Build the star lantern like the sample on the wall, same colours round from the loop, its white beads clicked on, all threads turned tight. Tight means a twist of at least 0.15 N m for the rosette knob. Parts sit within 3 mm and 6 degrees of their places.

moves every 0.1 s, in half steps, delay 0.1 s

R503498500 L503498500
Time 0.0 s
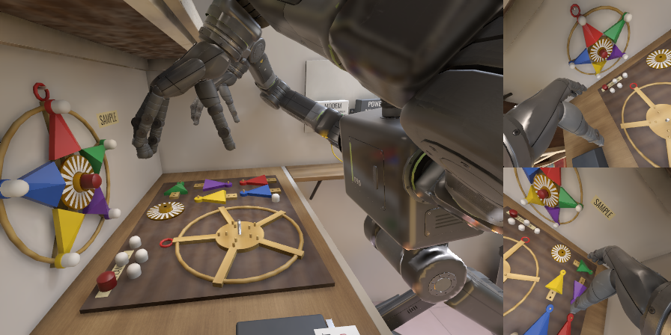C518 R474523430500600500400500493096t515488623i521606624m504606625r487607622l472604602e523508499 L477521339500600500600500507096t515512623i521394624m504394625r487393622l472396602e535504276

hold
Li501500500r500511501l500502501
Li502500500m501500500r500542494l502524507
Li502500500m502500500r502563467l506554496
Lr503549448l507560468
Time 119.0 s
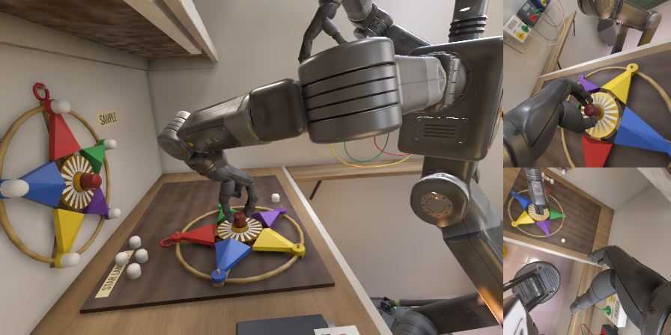C518 R554486436540591493411540523096t515488623i521606624m504606625r487607622l472604602e607457490 L490571376500600500425500434029t516476625i525432626m506431626r490457556l478458551e528504320

L503498500500390500500t499503500i499496500r501503505l501502505
L503498500502384501500m500499500r500501506l500500504e585496440
L502496501502390501500l500500502
L503496503502396501500r500499503l500500502
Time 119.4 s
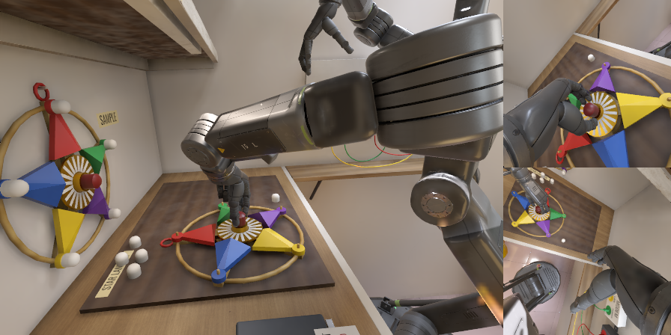C518 R554486435540591493411540522096t515488623i521606624m504606625r487607622l472604602e607457490 L490571376500600499490499401038t515480624i524427625m506427625r490460562l478460556e541503309

L503498503502406501500r500500502
L503498503502418501500r500500502l501500502e534466487
L500498503500428500500
L499498504500432500500r500500501e515486494
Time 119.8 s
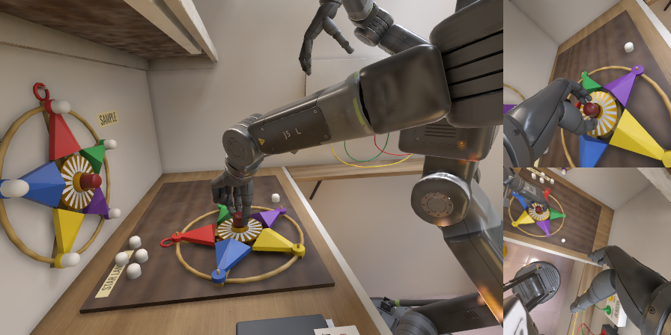C518 R554486435540591493411540523096t515488623i521606624m504606625r487607622l472604602e607457490 L491571376500600500549500413038t515480624i524427625m506427625r490460565l478460558e553497303

L502500504500434500500l500501501
L502498504500432500500
L500496503500428500500e500530497
L499498504500418500500
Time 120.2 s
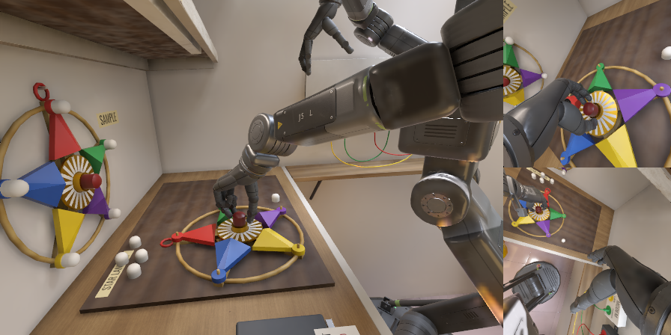C518 R554486435540591493411540523096t515488623i521606624m504606625r487607622l472604602e607457490 L491571376501600500583499444038t515480624i524427625m506427625r490460566l478461560e555496302

L497498503500406503500
L497498503499394502500
L497496503499386502500
L499498504499390502500
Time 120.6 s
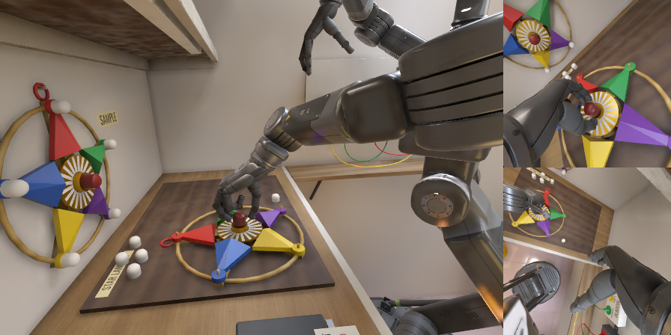C518 R554486435540591493411540523096t515488623i521606624m504606625r487607622l472604602e607457489 L491571376500600500600500507038t515480624i524427625m506427625r490460566l478461560e548502305

L499498504499412502500
L500498503498436499500
L502498501498454499500
L502498501498466499500
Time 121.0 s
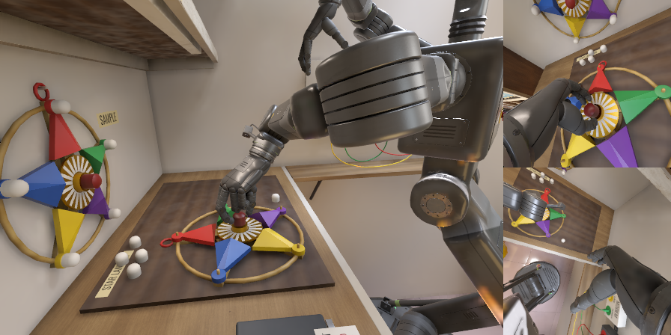C518 R554486436540591493411540523096t515488623i521606624m504606625r487607622l472604602e607457489 L491570376499600500581500559038t515480624i524427625m506427625r490460566l478461560e532504316

L502500501498482499500
hold
hold
hold
hold
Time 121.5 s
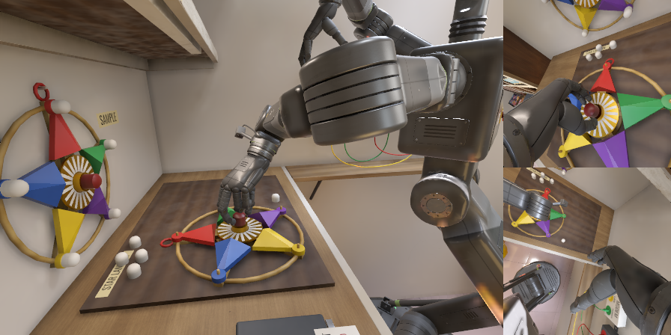C518 R554486435540591493411540523096t515488623i521606624m504606625r487607622l472604602e607457489 L491571376500600500573500568038t515480624i524427625m506427625r490460566l478461560e528504320

Lt500499500i500501500m500501500
Lt500495500i500505500m500505500
Lt500495500
Lt500495500i500505500m500505500
Lt500496500i500505500m500505500
Lt500496500i500505500m500505500
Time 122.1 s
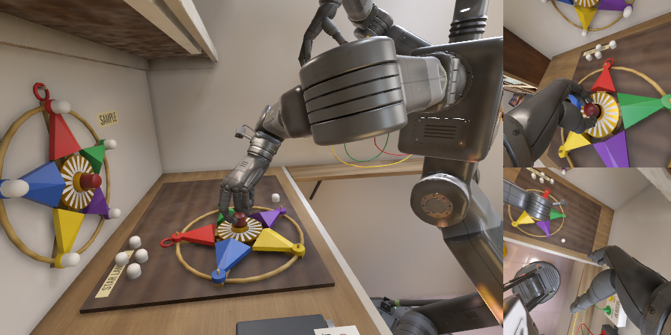C518 R554486435540591493411540523096t515488623i521606624m504606625r487607622l472604602e607457489 L491571376500600500573500568026t515474625i524433626m506433625r490460566l478461560e528504320

Lt500499500i500501500m500501500
Lt500491497i499504498m500503498r500500499l501500499
L502500501t501483495i499508498m499507497r500500497l501500497
L502502501t502479493i498510497m499510496
L502502501r500500497l501500497
Lt502480494i498511497r500500497l501499497
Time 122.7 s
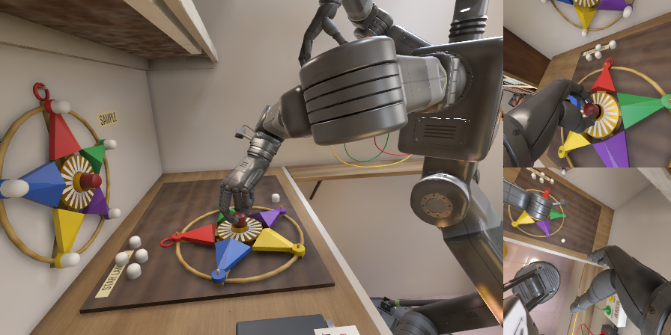C518 R554486435540591493411540523096t515488623i521606624m504606625r487607622l472604602e607457489 L491571376500600500574500568022t515472624i524434625m506434625r490460563l479461557e528504320

Li499511497
L502502501r500500497l500500498
Ll500500498
Lr500499497l500500498
L500502500
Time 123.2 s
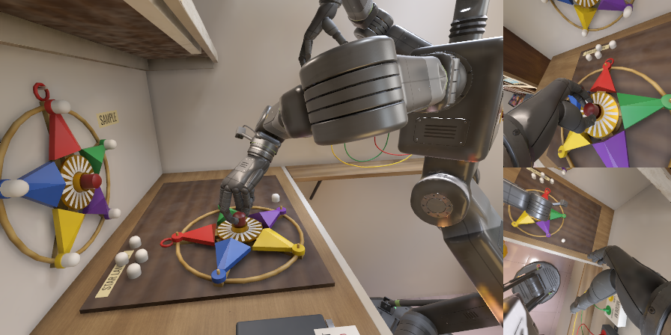C518 R554486435540591493411540523096t515488623i521606624m504606625r487607622l472604602e607457489 L491571376500600500573501568022t515472624i524435625m506435625r490460559l479460553e528504320

L500502500500516500500
L500502500500540500500r500499499l500499499
L503502500500566500500
L502502501500586500500
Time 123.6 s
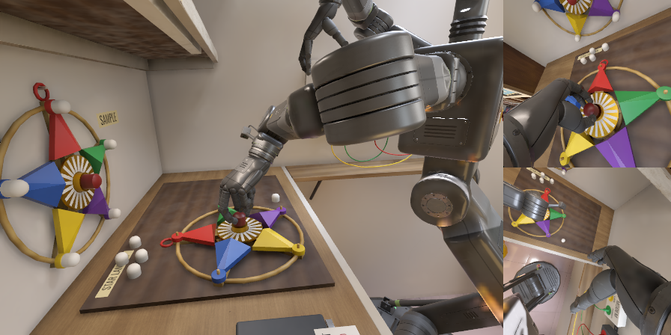C518 R554486435540591493411540522096t515488623i521606624m504606625r487607622l472604602e607457489 L491571376500600500584500554022t515472624i524435625m506435624r490459557l479460552e531504317

L502502501500598500500r499499499l500499499
L502502501500604500500
L502502501500604500500
L502502501500602500500
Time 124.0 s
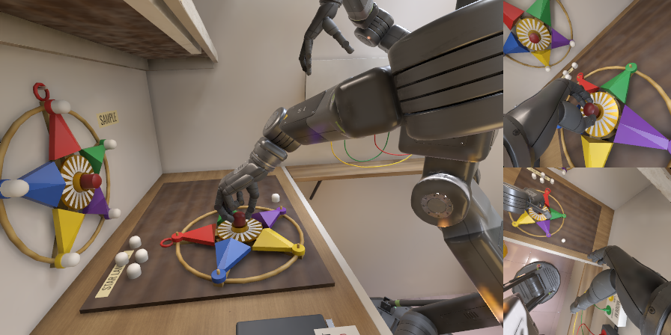C518 R554486435540591493411540523096t515488623i521606624m504606625r487607622l472604602e607457489 L491571376500600500600500491022t516472624i524435625m506435624r490458556l478459551e546500306

L502502501500600500500
L502500501500592500500
L503500503503578500500
L500502503504572498500
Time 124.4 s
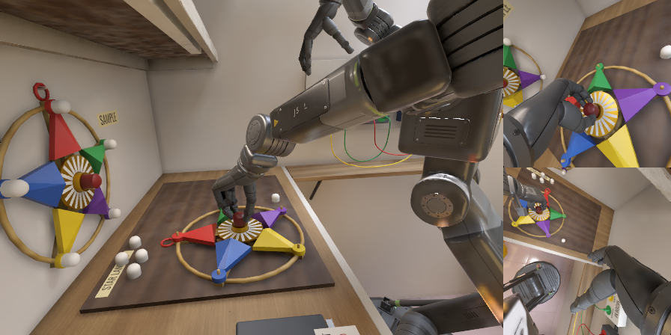C518 R554486435540591493411540523096t515488623i521606624m504606625r487607622l472604602e607457489 L491571376501600499574499432022t516471624i524435625m505435624r490458556l478459551e552490304

L499502502502582501500
L500502503500594503500
L500502503500602503500
L500502503502602501500
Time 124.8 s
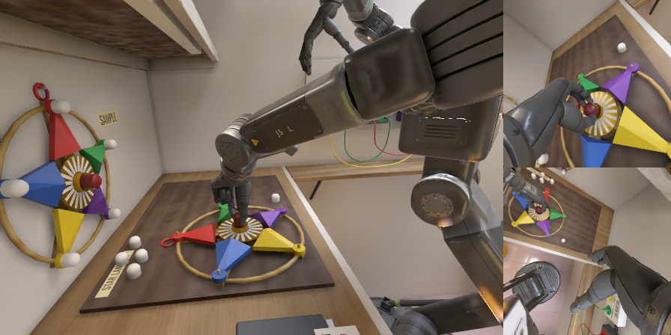C518 R554486435540592493411540523096t515488623i521606624m504606625r487607622l472604602e607457489 L491571376500600499526499403022t516471624i524435625m505435624r490458556l478459551e549493305

L500504503500604500500t500480494r500499499
L502502504500604500500
L502502504498606499500
L502502504498594499500
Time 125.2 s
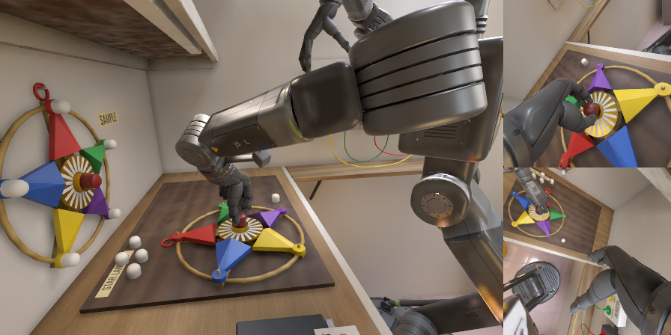C518 R554486435540591493411540523096t515488623i521606624m504606625r487607622l472604602e607457489 L491571376499600500458499409022t515472624i524435625m505435624r490457556l478459551e538500311

L500502503498574499500
L503502503500560500500
L503500503500554500500
L502500501498540499500
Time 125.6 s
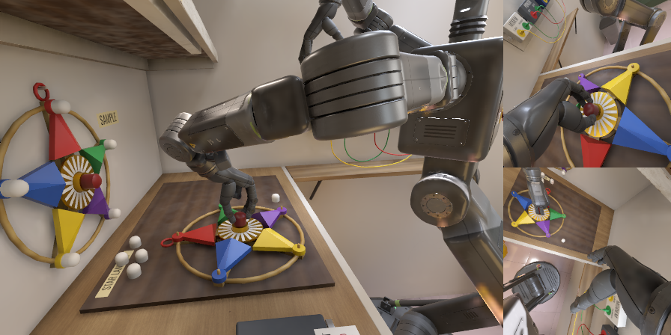C518 R554486435540591493411540523096t515488623i521606624m504606625r487607622l472604602e607457490 L491571376499600500419499441022t515472624i524435625m505435624r490457556l478459551e528503320

L500502503498522499500
hold
hold
hold
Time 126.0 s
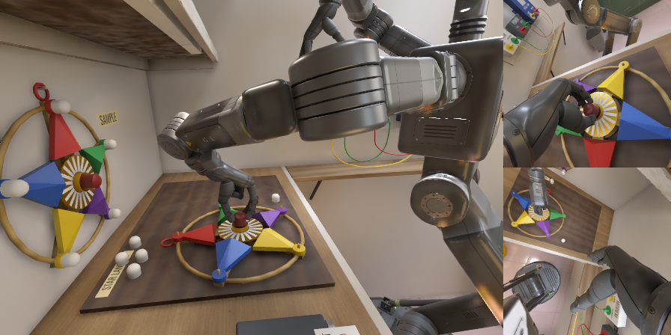C518 R554486435540591493411540523096t515488623i521606624m504606625r487607622l472604602e607457490 L490571376499600500412499452022t515472624i524435625m505435624r490457556l478459551e525504323

L502496501t500486496i499508498m501506498
L502494501500500497500t500496499i500502499m500502499
L502494501t500501500i500499500m500499500
L503494503501496498500t500501500i500499500
L503496503500476500500t500502500i499498500m500498500
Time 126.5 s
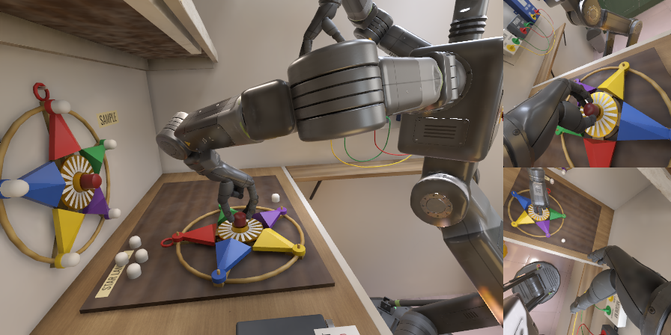C518 R554486435540591493411540523096t515488623i521606624m504606625r487607622l472604602e607457489 L490571376501600500412500452024t515473624i525434625m506433625r490457556l478459551e525504323

L502496501500452500500t500502500i500498500m500498500
L502498501500424500500t500505500i500494500m500495500r500501502l500501501
L503498500499406502500t500505500i500495500r500502504l500501503
L503498500500414500500m500497500l501502506
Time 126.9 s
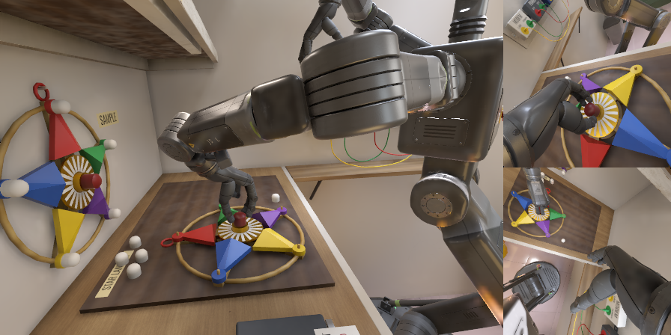C518 R554486436540591493411540523096t515488623i521606624m504606625r487607622l472604602e607457490 L490571376501600500430500429031t515476624i524430625m506431625r490457556l478459551e530502318

L503496500502438501500m500498500r500501506
L502496501502464501500
L500498503500484500500r500500504l500500502
L500500503500496500500l500500502
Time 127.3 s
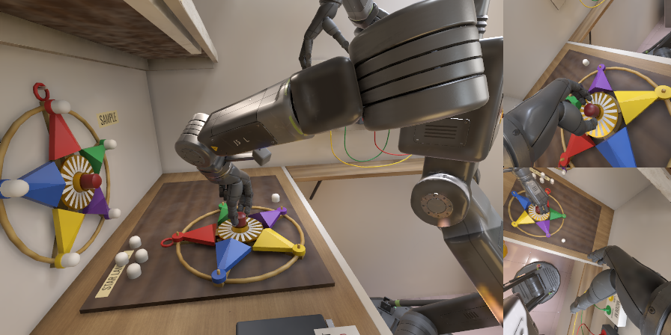C518 R554486435540591493411540523096t515488623i521606624m504606625r487607622l472604602e607457490 L491571376500600500470500405038t515480624i524427625m506427625r490459563l479461557e539499311

Lr500500502
Ll501500502
Lr500500501
hold
Le501510498
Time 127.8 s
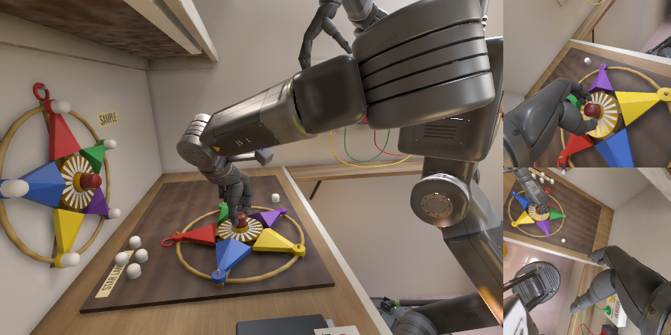C518 R554486435540591493411540523096t515488623i521606624m504606625r487607622l472604602e607457490 L491571376500600500471500404038t515480624i524427625m506427625r490459565l479461559e539498311

Le503518497
Le503522497
Le503524497
Le503524497
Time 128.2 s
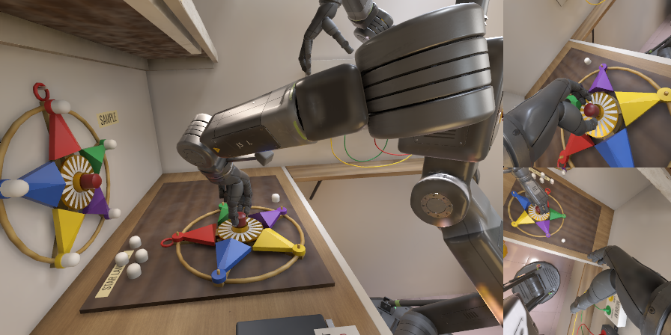C518 R554486435540591493411540523096t515488623i521606624m504606625r487607622l472604602e607457490 L491571376500600500471500404038t515480624i524427625m506427625r490459566l479461560e539501310

Le504524495
Re495500493 Le504524498
hold
Le500514503
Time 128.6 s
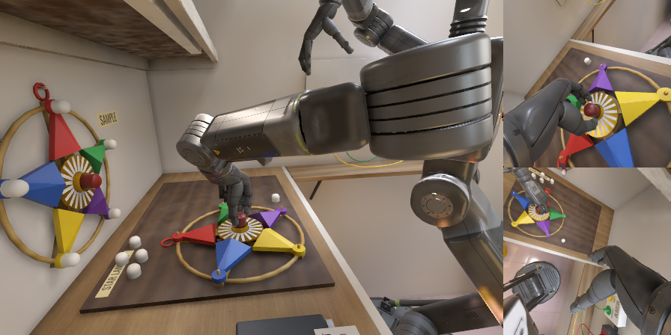C518 R554486435540591493411540523096t515488623i521606624m504606625r487607622l472604602e607457490 L491571376500600500471500404038t515480624i524427625m506427625r490459566l479461560e540506309

hold
hold
hold
L502498501500476500500
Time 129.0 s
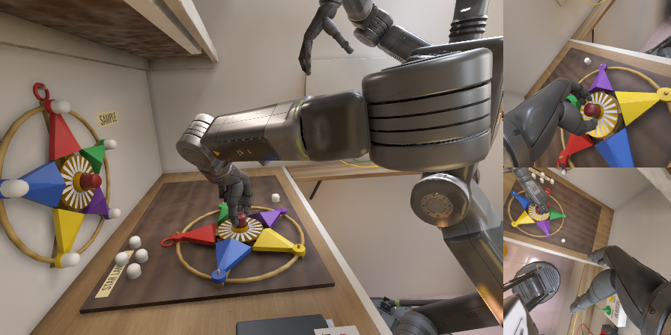C518 R554486435540591493411540523096t515488623i521606624m504606625r487607622l472604602e607457490 L491571376500600500471500404038t515480624i524427625m506427625r490459566l479461560e541508309

L500498503499450502500
L503498503499424502500
L503496503499408502500e563492467
L503496500500406500500
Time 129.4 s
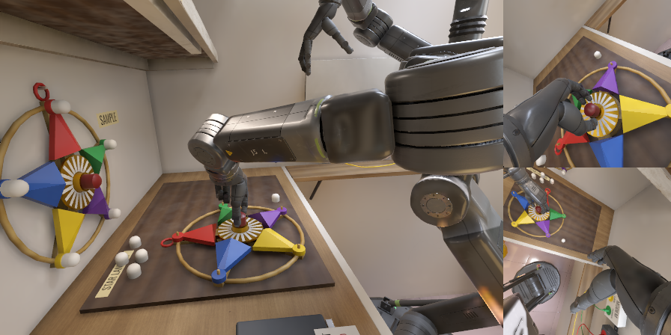C518 R554486435540591493411540523096t515488623i521606624m504606625r487607622l472604602e607457490 L490571376500600499500499400038t515480624i524427625m506427625r490459566l479461560e547507306

L502496501500418500500e534456484
L502498504500426500500
L501500506500430500500
L501500506502430501500e507496498
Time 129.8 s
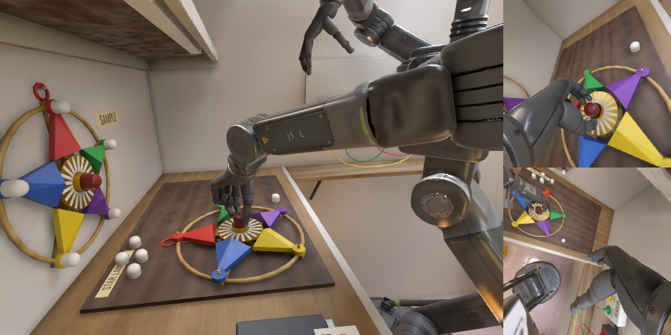C518 R554486435540591493411540523096t515488623i521606624m504606625r487607622l472604602e607457490 L491571375500600499556499417038t515480624i524427625m506427625r490459566l479461560e555500302

L500498503502426501500
L500496503500420500500e493534502
L500498503500412500500
L497498503499402502500
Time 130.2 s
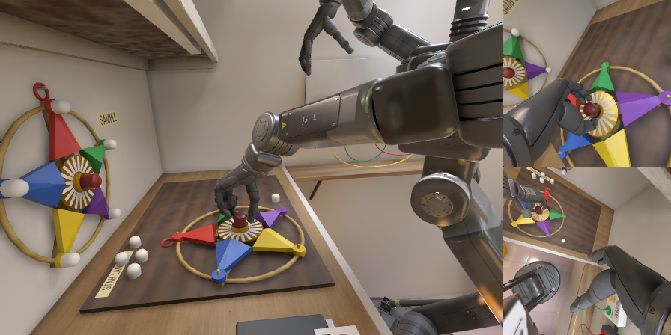C518 R554486435540591493411540523096t515488623i521606624m504606625r487607622l472604602e607457490 L491571376501600500589499454038t515480624i524427625m506427625r490459566l479461560e555502302

L496496505499398502500
L496496505499412502500
L497498503499434502500
L502500501497446500500
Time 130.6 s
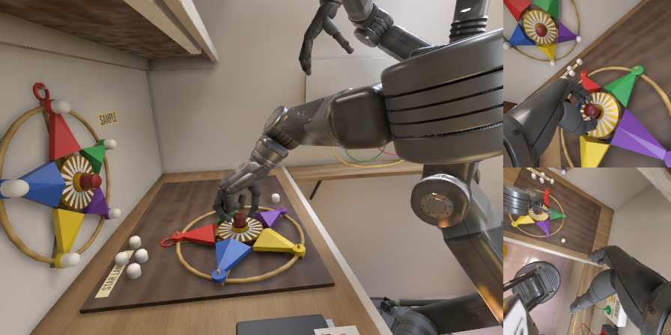C518 R554486435540591493411540523096t515488623i521606624m504606625r487607622l472604602e607457489 L491571376500600500598500517038t515480624i524427625m506427625r490459566l479461560e543505308

L502498501498454499500
L502498501500472500500
L502498501500488500500
hold
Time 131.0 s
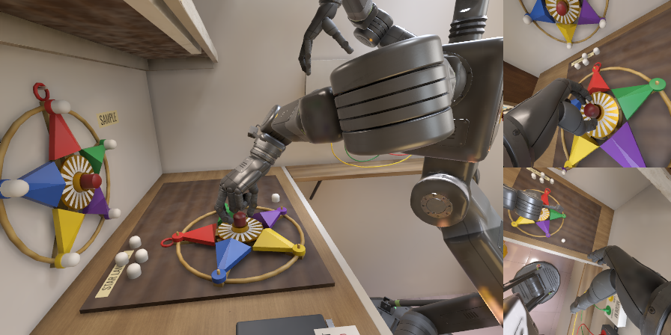C518 R554486435540591493411540523096t515488623i521606624m504606625r487607622l472604602e607457489 L491571376500600500589500546038t515480624i524427625m506427625r490459566l479461560e535505314

hold
Li500501500
Lt500495500i500505500m501504500
hold
Li500505500m500504500
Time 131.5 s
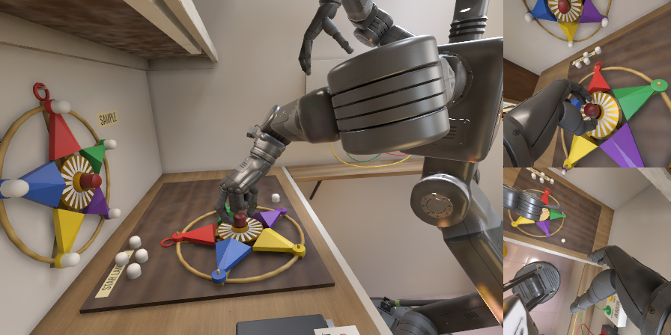C518 R554486435540591493411540523096t515488623i521606624m504606625r487607622l472604602e607457489 L491571376500600500588500548036t515479624i524429625m506428625r490459566l479461560e534505314

Lt500496500i500505500m500504500
Li500505500m500504501
Lt500496500i500503500m500504501
Lt499500500m499500500
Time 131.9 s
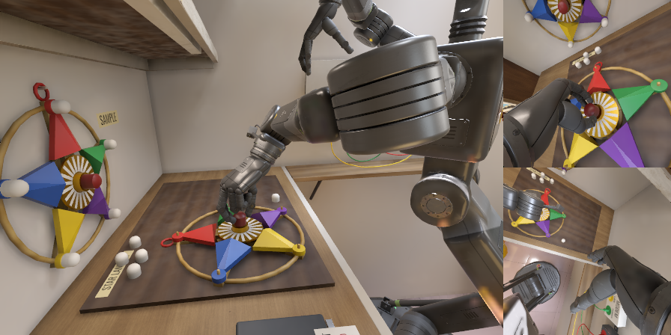C518 R554486435540591493411540523096t515488623i521606624m504606625r487607622l472604602e607457489 L491571376500600500588500547025t515474624i524434626m506433626r490459566l479461560e534505314

L502500501t500492498i499505498m500503498r500500499l500500499
L502502501t501484495i498509497m500507496r500500497l500500497
Lt502478493i498512496m500510496
L502502501t502480494m500509497r500500497l501500497
Lt502480494r500500497
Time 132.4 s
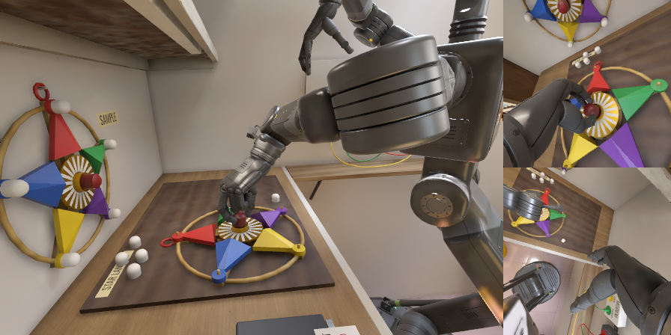C518 R554486435540591493411540523096t515488623i521606624m504606625r487607622l472604602e607457489 L491571376500600500588500547022t515472624i524435625m506435624r490459563l479461557e534505314

Ll501499498
Lr500500497l500499498
hold
L502502501r500499497l500500498
L502502501500514500500
L502502501498538499500r500499498l500499498
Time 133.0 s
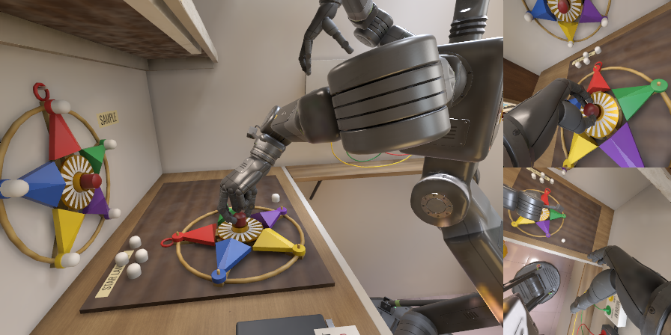C518 R554486435540591493411540523096t515488623i521606624m504606625r487607622l472604602e607457489 L491571376500600500588500547022t515472624i524436625m507435624r490459558l479460553e534505314

L502504501498564499500
L502502501500586500500
L502502501501600498500i498511497r499499499l500499499
L502502501501604498500
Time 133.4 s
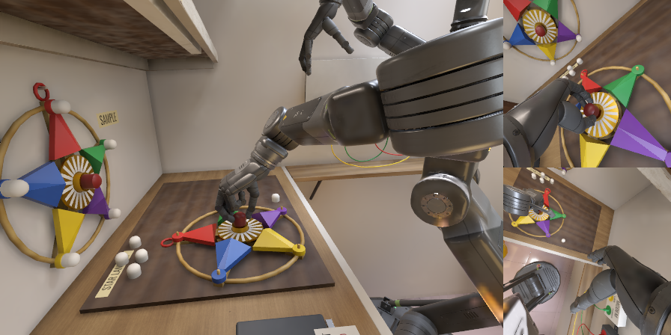C518 R554486435540591493411540523096t515488623i521606624m504606625r487607622l472604602e607457489 L491571376500600500600500503022t515472624i524435625m507435624r490458557l478459552e544504307

L503500503500604500500
L503500503502598501500
L502502501502590501500
L500502503503582500500
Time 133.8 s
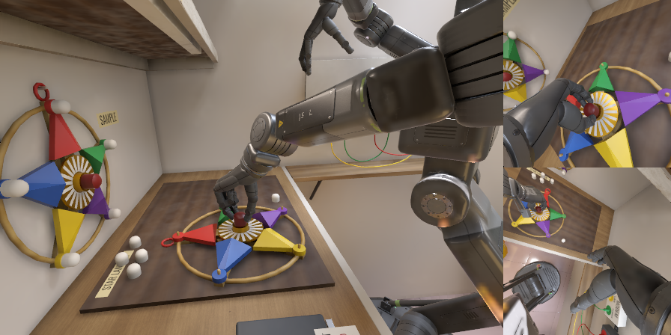C518 R554486435540591493411540523096t515488623i521606624m504606625r487607622l472604602e607457489 L491571376501600499579499439022t515472624i524435625m507435625r490458556l478458551e554497303

L499502502500586500500
L499502502500594500500
L499502502502602501500
L500502503502604501500
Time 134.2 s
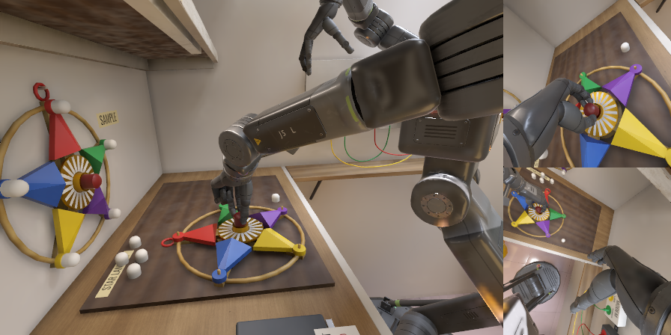C518 R554486435540592493411540523096t515488623i521606624m504606625r487607622l472604602e607457489 L491571376501600499531499405022t516472624i524435625m507435624r490458556l478458551e551496304

L500502503500604500500
L500502503500606500500
L500502503501606498500
L500502503500606500500
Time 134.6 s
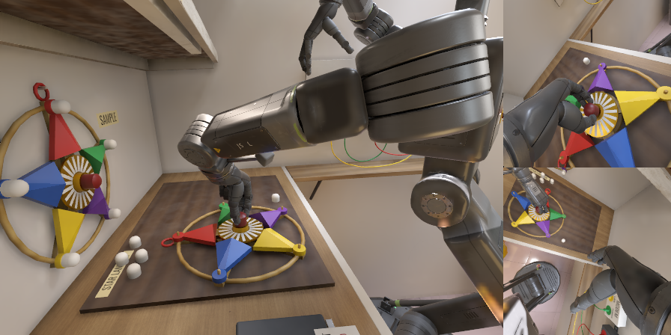C518 R554486435540591493411540523096t515488623i521606624m504606625r487607622l472604602e607457489 L491571376499600500462500408022t516472624i524435625m507435625r490458556l478458551e539502310

L500502503498606499500
L500502503498600499500
L500502503498580499500
L500502503500558500500
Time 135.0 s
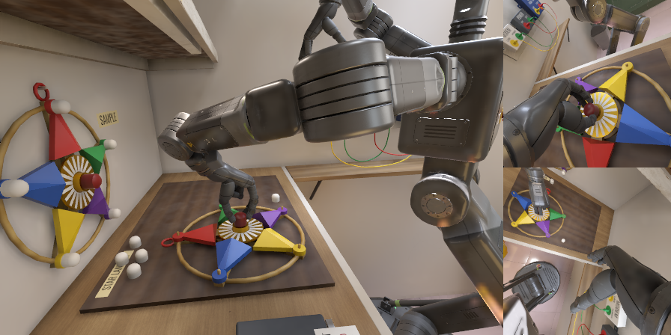C518 R554486435540591493411540523096t515488623i521606624m504606625r487607622l472604602e607457489 L491571376500600500412500453022t516472624i524435625m507435624r490458556l478458551e526504322

L502502501500540500500
L502502501500526500500
hold
hold
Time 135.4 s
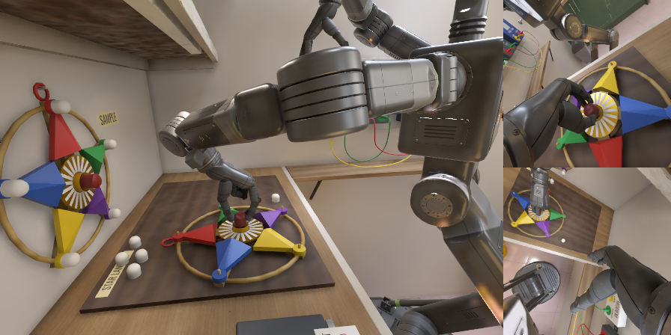C518 R554486435540591493411540523096t515488623i521606624m504606625r487607622l472604602e607457489 L491571376500600500403500476022t516472624i524435625m507435624r490458556l478458551e522505326

L502498501t500482495i498510497m499507498
L502496504t500492498i499505499m500503499
Lt500501500i500499500m501500500
L502498504499498502500m501499500
L502498501499478502500t500501500i500498500m500498500
L502498501500452500500t500501500i500498500m500498500
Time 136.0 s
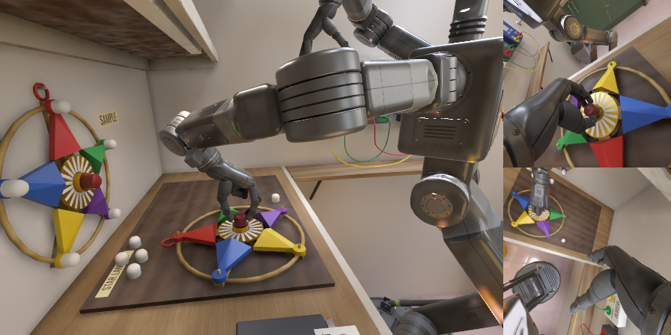C518 R554486435540591493411540523096t515488623i521606624m504606625r487607622l472604602e607457489 L491571376500600500403500476025t516474624i524434626m507434625r490458556l478458551e522505327

L502498501500422500500t500503500i500496500m500496500
L503498500500408500500t499506500i500494500m500495500r500500503l501502502
L503498500500416500500r500501504l500501503
L503496500502436501500t499502500m499497500r500500505l501502506
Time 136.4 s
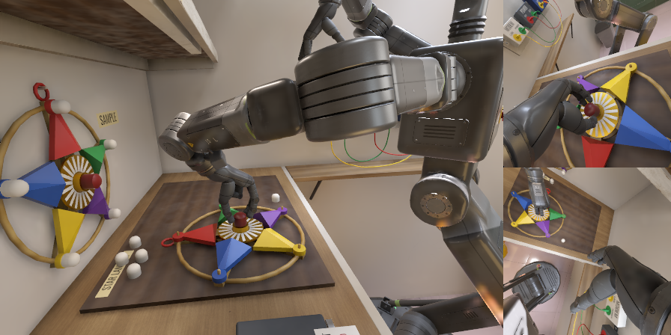C518 R554486436540591493411540523096t515488623i521606624m504606625r487607622l472604602e607457490 L491571376500600499424499435033t516477624i524429626m507430625r490458557l478459551e528503319

L502496501502464501500r500500504l500501504
L500498503502484501500i499500500r500500503
Lr500500502l500500502
Lr500500502
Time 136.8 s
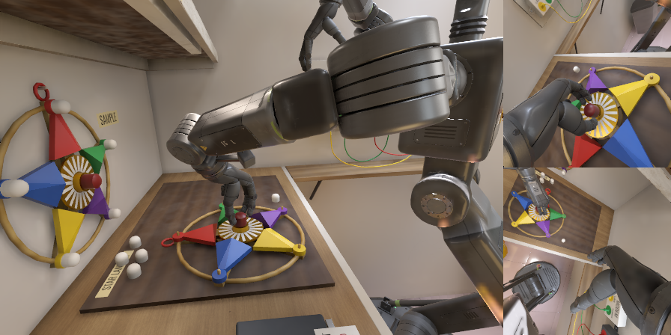C518 R554486435540591493411540523096t515488623i521606624m504606625r487607622l472604602e607457490 L491571376500600500447500415038t515480624i524426626m506427625r490458562l478460557e534501314

Ll501500502
hold
Lr500501501
Le497508500
hold
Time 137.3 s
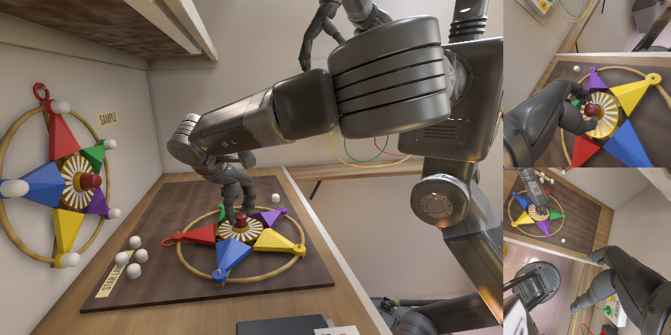C518 R554486435540591493411540523096t515488623i521606624m504606625r487607622l472604602e607457490 L491571376500600500447500415038t515480624i523427626m506427625r490458565l479461559e534501314

Re498500496 Lr500501501e503518497
hold
Re498500496 Le504522498
L503498500
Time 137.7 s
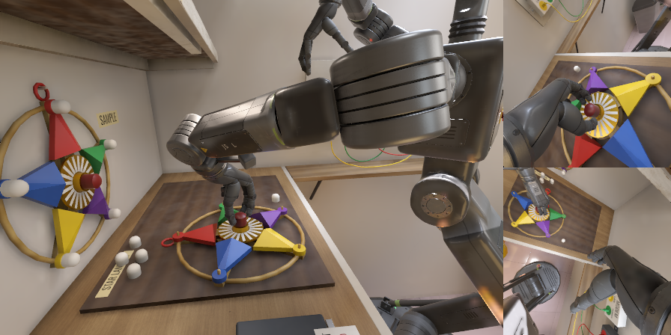C518 R554486435540591493411540523096t515488623i521606624m504606625r487607622l472604602e607457490 L491571376500600500447500415038t515480624i523427626m506427625r490460566l479461559e535504314

Re498500496 Le503522500
Le503520500
Le502522501
Le503516500
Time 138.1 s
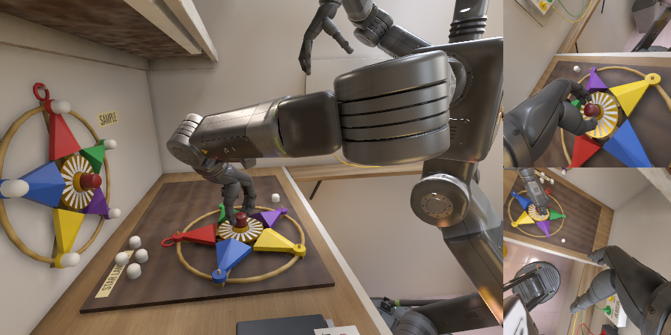C518 R554486435540591493411540523096t515488623i521606624m504606625r487607622l472604602e607457490 L491571376500600500447500415038t515480624i523427626m506427625r490460566l479461559e535508313

hold
hold
hold
L500498503498476499500
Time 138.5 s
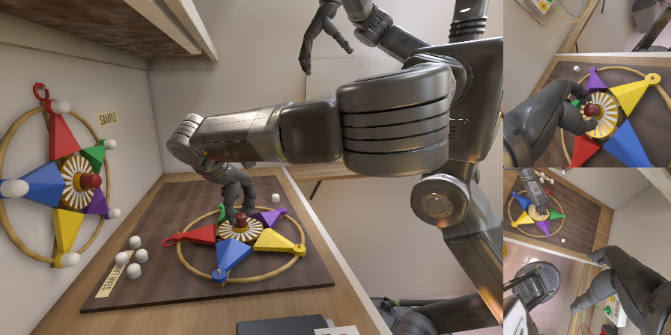C518 R554486435540591493411540523096t515488623i521606624m504606625r487607622l472604602e607457490 L491571376500600500447500415038t515480624i523427626m506427625r490460566l479461559e536510313

L500498503498450499500e539518475
L502498501500422500500
L503496500499404502500
L503496500499396502500e580516459
